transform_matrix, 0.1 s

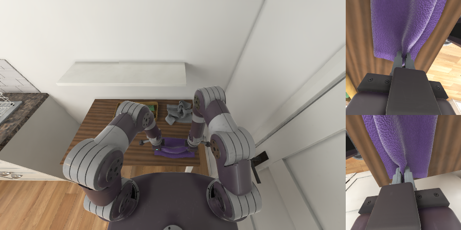R 361 -114 40, 11 3 -99, 99 0 11, 11. L 366 93 42, 9 -3 -100, -100 1 -9, 11. Base. Head 0 52. Camera 18 0 845, 61 0 -79, 0 -100 0
right matrix: -0.002 0.994 0.109 0.361 1.000 -0.001 0.030 -0.114 0.030 0.109 -0.994 0.040; gripper: 0.011
left matrix: -0.009 -0.996 0.091 0.366 -1.000 0.006 -0.029 0.093 0.029 -0.091 -0.995 0.042; gripper: 0.011
base: 0.000 0.000 0.000
head: 0.001 0.908

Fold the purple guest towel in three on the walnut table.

right matrix: -0.004 0.994 0.110 0.362 1.000 0.000 0.030 -0.114 0.029 0.110 -0.993 0.043; gripper: 0.006
left matrix: -0.009 -0.996 0.086 0.367 -1.000 0.006 -0.025 0.093 0.024 -0.086 -0.996 0.046; gripper: 0.007
